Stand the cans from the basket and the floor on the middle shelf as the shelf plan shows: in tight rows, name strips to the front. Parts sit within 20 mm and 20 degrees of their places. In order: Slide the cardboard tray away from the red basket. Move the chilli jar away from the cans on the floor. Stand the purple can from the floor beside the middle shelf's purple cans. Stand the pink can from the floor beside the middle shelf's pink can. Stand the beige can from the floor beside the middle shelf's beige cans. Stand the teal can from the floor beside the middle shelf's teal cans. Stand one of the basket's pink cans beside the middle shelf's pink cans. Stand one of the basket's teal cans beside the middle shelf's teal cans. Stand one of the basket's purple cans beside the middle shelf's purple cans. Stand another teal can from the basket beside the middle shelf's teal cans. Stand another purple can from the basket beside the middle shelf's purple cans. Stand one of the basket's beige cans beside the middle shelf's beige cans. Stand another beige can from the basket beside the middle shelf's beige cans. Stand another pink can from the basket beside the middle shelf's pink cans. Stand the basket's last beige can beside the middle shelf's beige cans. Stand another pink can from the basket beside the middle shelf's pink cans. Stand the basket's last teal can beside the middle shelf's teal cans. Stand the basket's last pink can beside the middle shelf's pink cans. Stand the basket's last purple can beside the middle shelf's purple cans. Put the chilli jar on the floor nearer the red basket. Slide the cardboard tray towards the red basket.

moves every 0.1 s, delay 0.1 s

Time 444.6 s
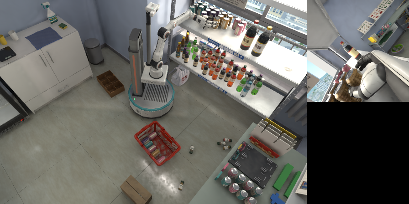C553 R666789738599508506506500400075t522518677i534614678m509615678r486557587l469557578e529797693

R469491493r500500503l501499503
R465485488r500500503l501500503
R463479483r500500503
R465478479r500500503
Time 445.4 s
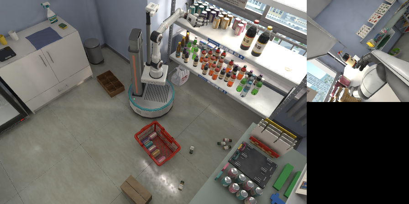C553 R636776721599508507507500400075t522518677i534614678m509615678r486557593l470556584e508795670

R467492466
R470494469
R478497476
R486498484
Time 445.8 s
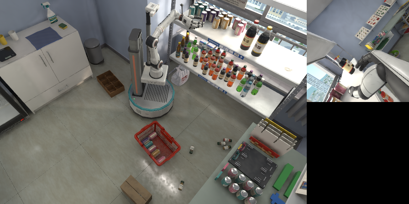C553 R623773709599508507507500400075t522518677i534614678m509615678r486557593l470556584e499798656

R494499492
hold
hold
R500500499
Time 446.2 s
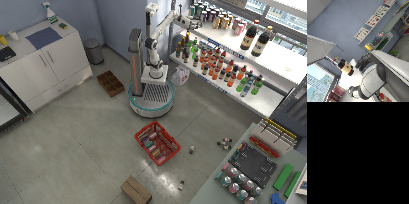C553 R622773707599508506506500400075t522518677i534614678m509615678r486557593l470556584e498799655

hold
B502501497
B506502490
B510503483
B514504476
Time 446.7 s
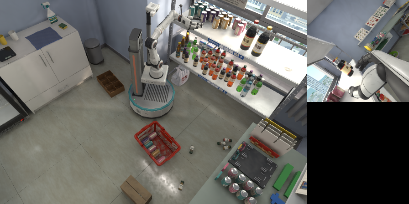C553 R624773705600508504504500400075t522518677i534614678m509615678r486557593l470556584e500799655

B519506468
B523507462
B526508456
B529508450
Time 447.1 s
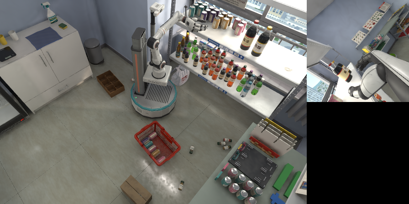C553 R635773692599508494494500400075t522518677i534614678m509615678r486557593l470556584e507799656

B533509443
B536510439
B538511434
B541511429
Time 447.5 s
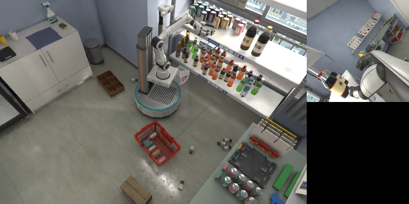C553 R650773669597508476476500403075t522518677i534614678m509615678r486557593l470556584e518799656

B543511427
B545512424
B547513420
B548513419
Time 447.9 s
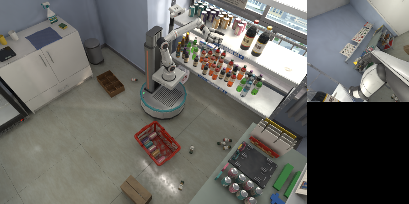C553 R664773635589508454454500411075t522518677i534614678m509615678r486557593l470556584e533799652

B548512419
B549512416
B548512418
B548513417
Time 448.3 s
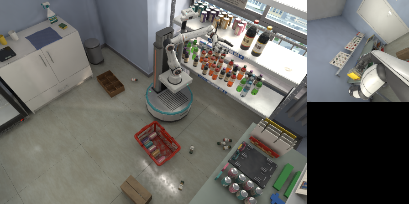C553 R669773596575508434434500425075t522518677i534614678m509615678r486557593l470556584e547799645

B548512419
B546512422
B544512424
B542511428
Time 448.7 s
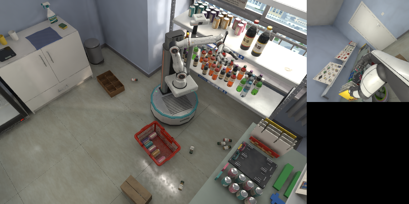C553 R665773557556508418417500444075t522518677i534614678m509615678r486557593l470556584e558799635

B541511431
B537510437
B535510439
B531509446
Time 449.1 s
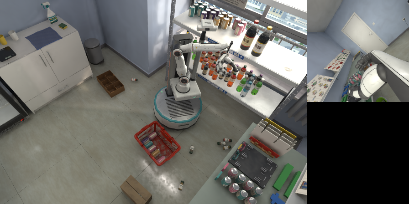C553 R654773526538508408408500462075t522518677i534614678m509615678r486557593l470556584e565799625

B528508451
B524507459
B520506465
B517505471
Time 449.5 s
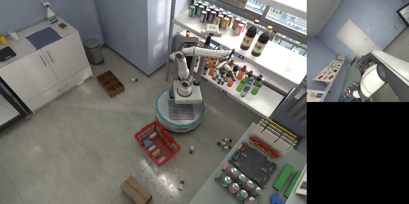C553 R643773507525508403403500475075t522518677i534614678m509615678r486557593l470556584e568799617

B513504478
B509503485
B504502492
hold
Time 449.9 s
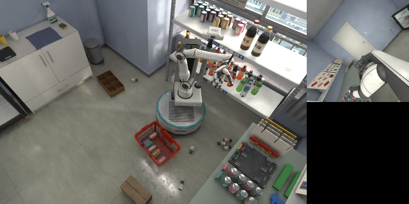C553 R637773499519508402402500481075t522518677i534614678m509615678r486557593l470556584e570799615

hold
hold
hold
R501506493502501501500t500497500i500504500m500503500
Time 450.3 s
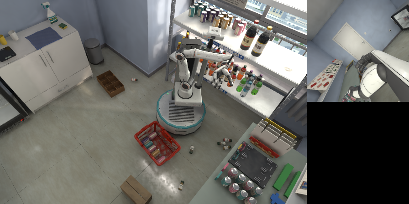C553 R637773499519508402402500481075t522518677i534614678m509615678r486557593l470556584e570799615

R502514484504503503500t500495500i500505500m500505500
R502524475506505505500
R501531469508506506500
R499535466509507507500
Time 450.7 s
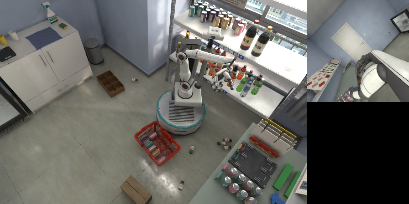C553 R638782491513516402401496486084t522514677i534619678m509619678r486557593l470556584e578796612

R495537466509507507500
R491538467509507506500
R488539468510507505500
R485539470510507504500
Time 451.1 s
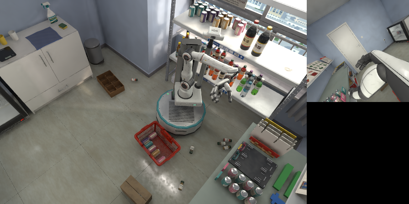C553 R635799476501531405401488495084t522514677i534619678m509620678r486557593l470556584e590795606

R483539472509507504500
R480540473510507504500
R479540475510507503500
R476540477509507502500
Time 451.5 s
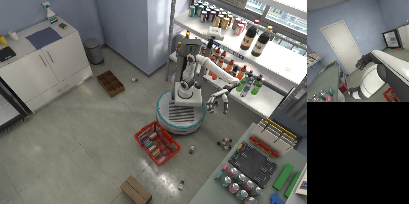C553 R627817463489544411402482503084t522514677i534619678m509620678r486557593l470556584e598795597

R475540479509507502500
R473540481510507502500
R472540483510507502500
R471540485509507502500
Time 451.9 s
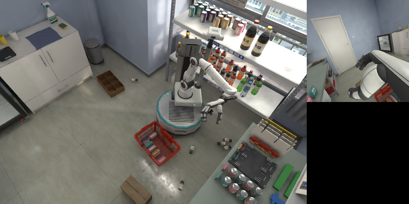C553 R615836454479556420403478510084t522514677i534619678m509620678r486557593l470556584e603796588

R470539487509507501500
R468541489509508500500
R469539490509507500500
R468540492509507500500
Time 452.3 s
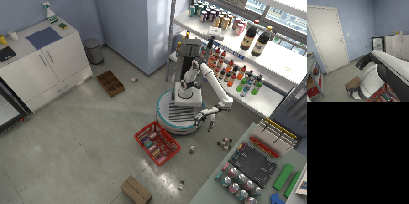C553 R602855449470566431405475518084t522514677i534619678m509620678r486557593l470556584e606799578

R467539494509507500500
R466539497509507500500
R467538499508507499500
R466539501508507499500
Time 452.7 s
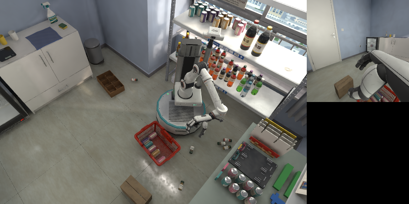C553 R587873447464575444407473524084t522514677i534619678m509620678r486557593l470556584e607802568

R466539502508507499500
R466539504509507498500
R466539505508507498500
R466538507508507498500
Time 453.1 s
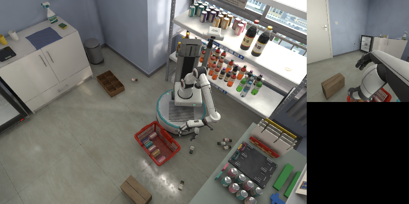C553 R572891448461582458409472530084t522514677i534619678m509620678r486557593l470556584e605806558

R467538509508507498500
R468538512508508497500
R468538513507508497500
R467538515507507497500
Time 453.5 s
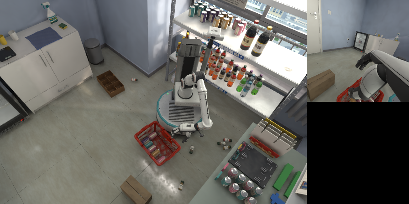C553 R558909453460588473412471537084t522514677i534619678m509620678r486557593l470556584e601812549

R468538517507507497500
R470537518507507497500
R471537519507508497500
R471538521507508496500
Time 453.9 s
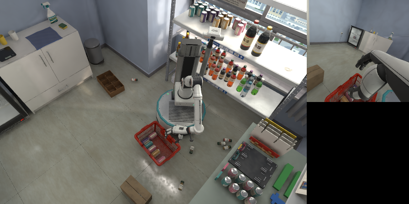C553 R544927461463592487415471543084t522514677i534619678m509620678r486557593l470556584e595818541

R472538522507507496500
R473538524507507496500
R475538525506508496500
R476537526506508496500
